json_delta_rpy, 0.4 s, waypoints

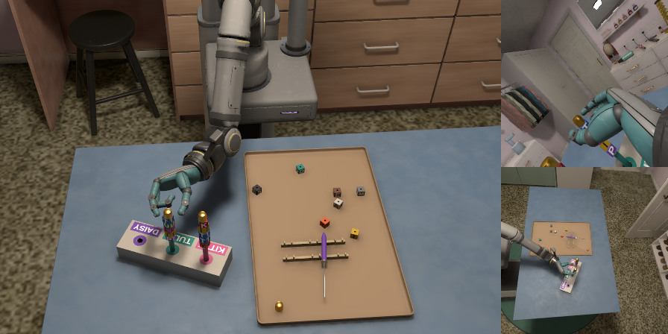R 637 -180 1012, 100 -1 -5, -1 -100 0, 19, tips 13 17 104, 13 62 106, 5 37 62. Base. Camera 1356 -87 1852, -70 6 -71, 8 100 0

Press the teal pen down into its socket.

{"arm": {"position": {"x": -0.2, "y": -0.8, "z": -1.0}, "rotation": {"roll": -0.1, "pitch": 0.0, "yaw": 2.8}, "thumb": {"thumb_x": 0.2, "thumb_y": -0.2, "thumb_z": 0.0}, "index": {"index_x": 0.0, "index_y": 0.1, "index_z": 0.0}, "middle": {"middle_x": 0.0, "middle_y": 0.2, "middle_z": -0.3}}, "base": {"forward": 0.0, "left": -0.1, "turn_left": 0.0}}
